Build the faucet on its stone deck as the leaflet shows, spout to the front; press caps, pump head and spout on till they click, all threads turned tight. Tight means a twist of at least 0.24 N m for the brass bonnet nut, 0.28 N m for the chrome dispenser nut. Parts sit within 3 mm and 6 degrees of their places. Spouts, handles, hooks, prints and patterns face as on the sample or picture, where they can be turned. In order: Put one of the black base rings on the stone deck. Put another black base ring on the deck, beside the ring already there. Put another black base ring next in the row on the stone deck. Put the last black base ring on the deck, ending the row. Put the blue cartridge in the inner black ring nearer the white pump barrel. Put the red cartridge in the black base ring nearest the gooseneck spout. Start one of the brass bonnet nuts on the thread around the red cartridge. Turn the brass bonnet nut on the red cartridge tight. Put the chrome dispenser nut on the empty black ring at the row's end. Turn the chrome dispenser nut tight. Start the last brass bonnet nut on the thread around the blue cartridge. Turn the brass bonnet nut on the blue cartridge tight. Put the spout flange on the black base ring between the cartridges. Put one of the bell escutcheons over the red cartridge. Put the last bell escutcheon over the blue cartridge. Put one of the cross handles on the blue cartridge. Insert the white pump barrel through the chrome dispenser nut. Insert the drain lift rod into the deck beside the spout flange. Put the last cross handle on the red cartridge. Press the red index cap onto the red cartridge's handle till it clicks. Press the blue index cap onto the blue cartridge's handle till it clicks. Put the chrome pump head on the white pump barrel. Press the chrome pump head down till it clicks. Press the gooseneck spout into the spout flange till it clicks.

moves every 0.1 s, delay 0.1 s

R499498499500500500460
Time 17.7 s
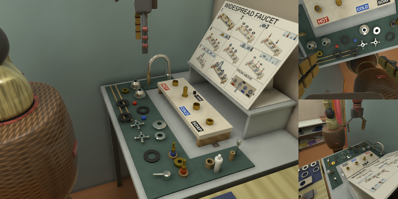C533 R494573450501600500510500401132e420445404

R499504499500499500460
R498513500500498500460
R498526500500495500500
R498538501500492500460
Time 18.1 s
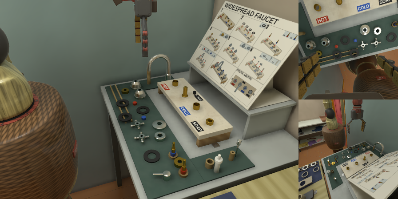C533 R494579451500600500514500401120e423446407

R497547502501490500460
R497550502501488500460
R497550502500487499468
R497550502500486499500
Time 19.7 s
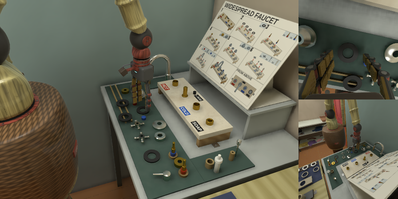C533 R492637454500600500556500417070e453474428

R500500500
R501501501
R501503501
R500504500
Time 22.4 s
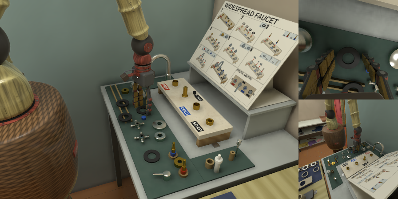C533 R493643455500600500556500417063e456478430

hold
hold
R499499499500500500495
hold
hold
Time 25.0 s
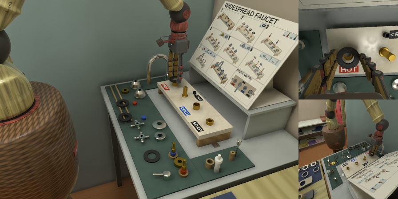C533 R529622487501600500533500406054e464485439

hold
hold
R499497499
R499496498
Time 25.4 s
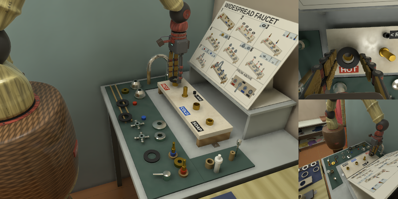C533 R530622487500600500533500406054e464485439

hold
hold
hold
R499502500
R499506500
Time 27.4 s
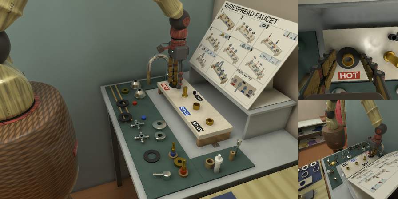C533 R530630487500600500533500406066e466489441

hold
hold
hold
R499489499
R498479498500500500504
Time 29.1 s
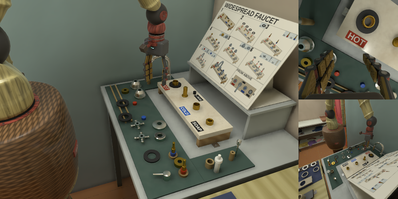C533 R506622478501600500581500442071e452473435

R481503492500482500500
R480503492500481500500
R481502492500481500500
R481502492500482500500
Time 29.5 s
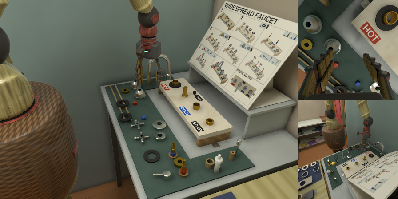C533 R497624475500600500596500471071e448471434

R480502492500482500500
R480502492500482501500
R481502492500482501500
R480503491500482500500
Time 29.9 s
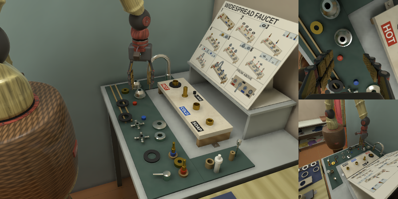C533 R489626472500600500600500498071e445469433

R479503491500481500500
R478502491500481500500
R477504491500482500500
R476507491500482500500
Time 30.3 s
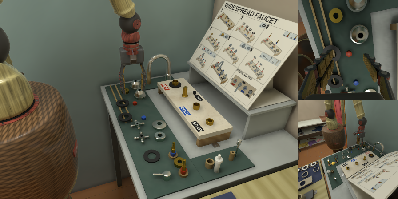C533 R479628469500600500597500526071e441468432

R476511491500482500500
R478515491500483501500
R484517493500488501500
R491515496
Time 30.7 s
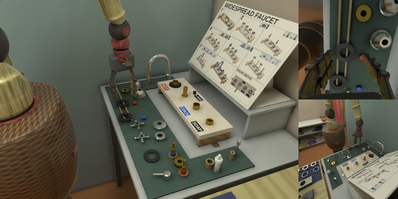C533 R471634466500600500588500548071e440470435

R496509497500499500500
hold
hold
hold
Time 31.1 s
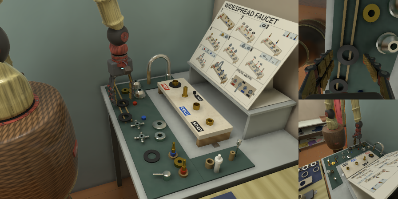C533 R470637465500600500587500549071e441472436

R498502500
R498506501
R498507500
R499504500501500500481
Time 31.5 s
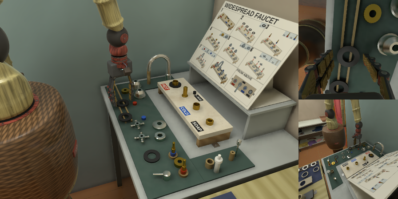C533 R470639466500600500587500549071e441473437

R499502499
R499501498
hold
hold
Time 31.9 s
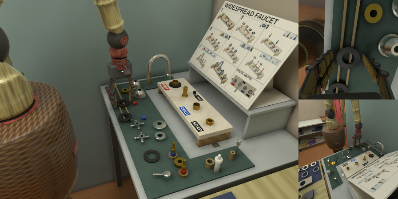C533 R469641466500600500587500549067e442474437

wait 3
R499498499500500500495
hold
hold
R501490499
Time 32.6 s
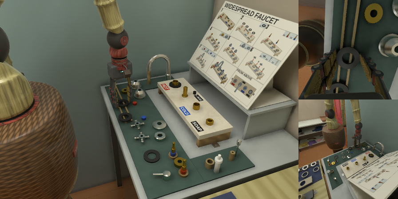C533 R469641466500600500587500549055e442474437

R503481499
R512476499500506500500
R522477499500512500500
R527481499500515500500
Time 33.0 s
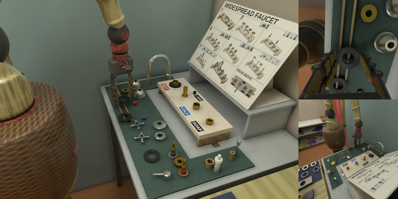C533 R472635466500600500589500546055e441470434

R527486499499517500500
R525489498499518499500
R523490498500518499500
R521489498500518499500
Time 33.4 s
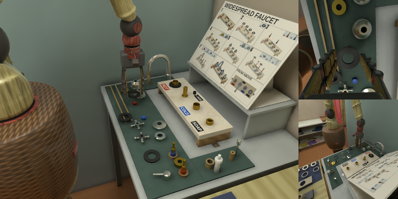C533 R485628465500600500598500519055e444469430

R521489499500518499500
R520491499500518499500
R520491499500518500500
R520491499500518500500
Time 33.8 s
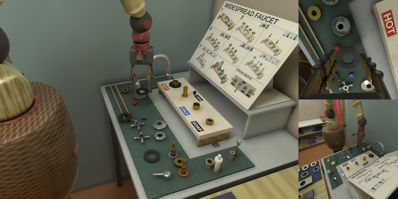C533 R494624465500600500600500492055e447469428

R519490498500518500500
R518491498500517499500
R519491499500517499500
R519491499500518500500
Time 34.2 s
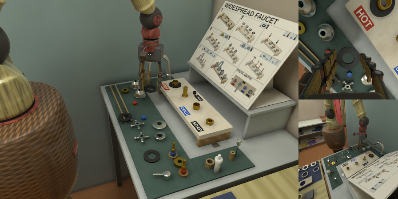C533 R502621465500600500595500469055e449469427

R519490499500518500500
R519490499499518499500
R519491498499518499500
R520491498500518500500
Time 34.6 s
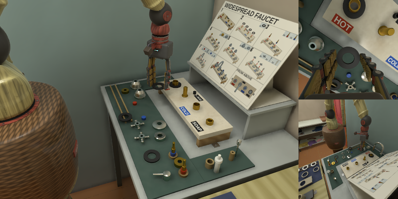C533 R512618464500600499581499441055e453470426

R521490498500518500500
R522491498500518500500
R523491499500517499500
R524493499500517499500
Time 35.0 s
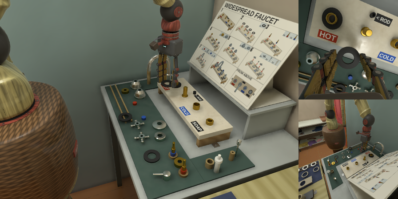C533 R522614464500600499562500422055e457472425

R526495499500518499500
R528497498500517500500
R528500498500515500500
R520506499500510499500
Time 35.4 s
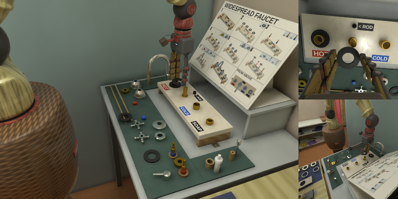C533 R533613464499600499540500408055e464477426

R510509499500505499500
R502506499
hold
hold
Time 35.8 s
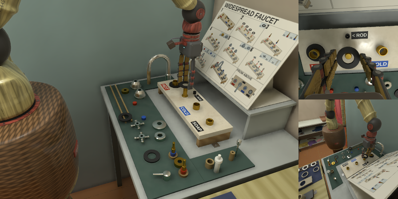C533 R538617464500600499533499406055e466480426

hold
R500502498502500499500
R500505498
R499507498502500499500
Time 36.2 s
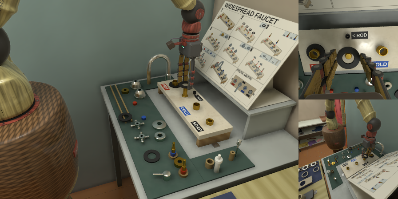C533 R538618463501600500533500406055e467480426

R499507499
R498509499
R499510499
R499512499
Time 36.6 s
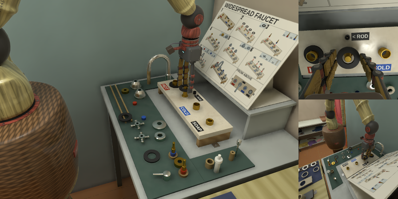C533 R538622463501600502533501406055e468482426

R499512499
R498511499
R499508499
R499506499
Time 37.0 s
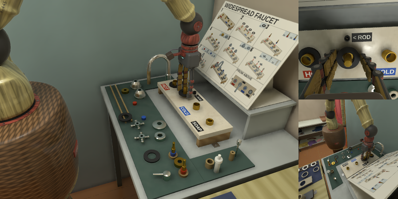C533 R538628463501600501533501406055e470485427

R499504499
hold
hold
R499499499500500500512
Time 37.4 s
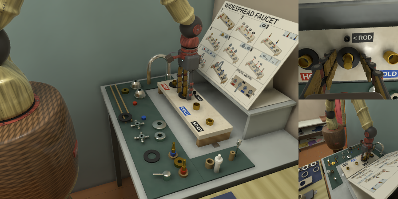C533 R538629463501600501533501406055e470486427

hold
hold
hold
hold
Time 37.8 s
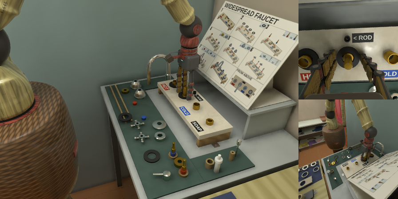C533 R538629463501600501533500406065e470486428

hold
hold
hold
R500489499
R500478499
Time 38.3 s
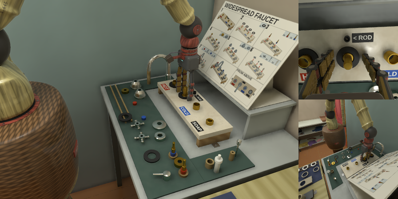C533 R538629463501600501533501406067e470485427

R499466499
R496462498500499501504
R488470495500496501500
R479483491500492500500
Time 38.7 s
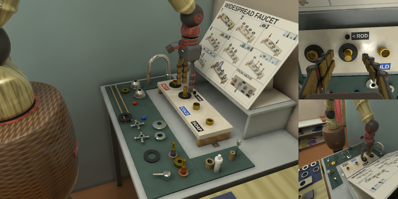C533 R537616463501600501535501406067e464477424

R472495488500487500500
R469502488500483500500
R470506488500481501500
R472508489500481501500
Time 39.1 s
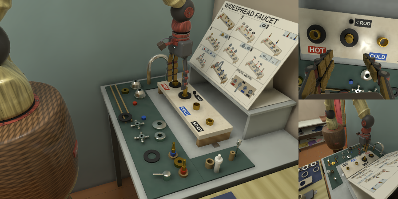C533 R525615459501600502553501415071e458471422

R474508489500482501500
R475508489500482500500
R476506490500482500500
R476506491500482500500
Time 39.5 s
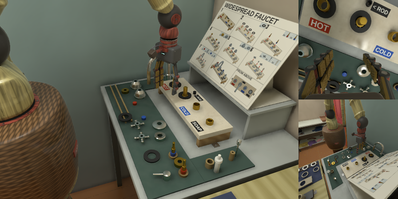C533 R514619455500600502575501434071e454469421

R477507491500482500500
R477507490499482501500
R476507490499481501500
R477506491500481500500
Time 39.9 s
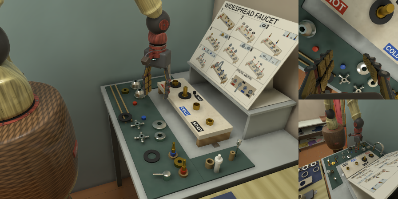C533 R505623451499600501590501457071e451468420

R476507491500482500500
R476507490500482500500
R476507490500482500500
R475507490500482500500
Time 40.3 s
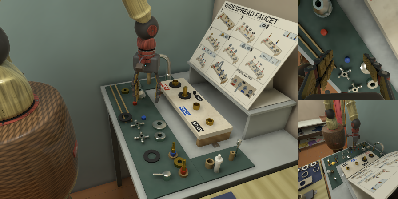C533 R496626448500600500598500480071e449467420

R473508489500482500500
R471508488500481500500
R469510488500482501500e499500503
R470511488500484501500e501503504
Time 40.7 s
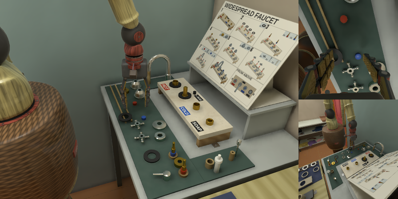C533 R484630444500600500600500508071e445467419

R479513491500489500500e503506505
R488513495500495500500e506509505
R495508498e506507504
Re503503502
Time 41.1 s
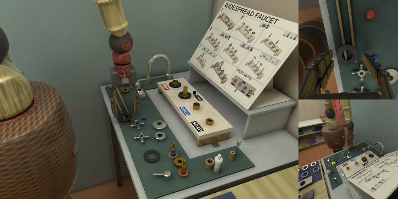C533 R475637440499600500597501525071e446469421

hold
hold
R499502499
R499506499
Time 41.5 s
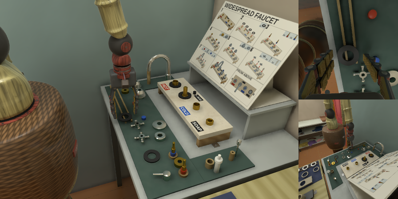C533 R475637440499600500597501525071e446469421

R499507499
R499505499500500500481
R499503499
hold
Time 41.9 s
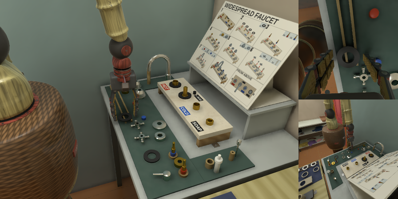C533 R475640440499600500597501525071e448471423

hold
hold
hold
hold
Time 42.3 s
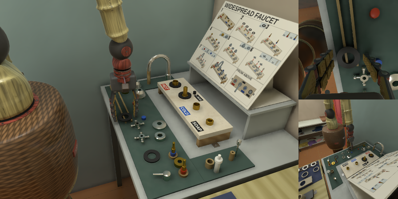C533 R475641440499600500597501525069e449472423

hold
hold
R500490499501500500495
R503481499
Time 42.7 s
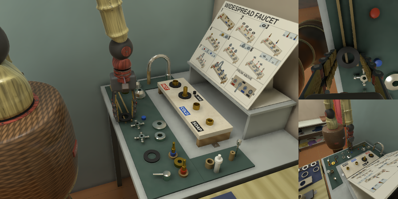C533 R475641440499600499597501525055e449472423

R514477499500505499500
R526479499500511500500
R532484499500516500500
R533488500499518500500
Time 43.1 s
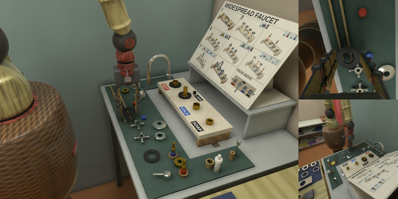C533 R483632440499600501599501514055e447467418

R530490500499518500500
R528490500500518499500
R526491499500518499500
R526491499500518499500
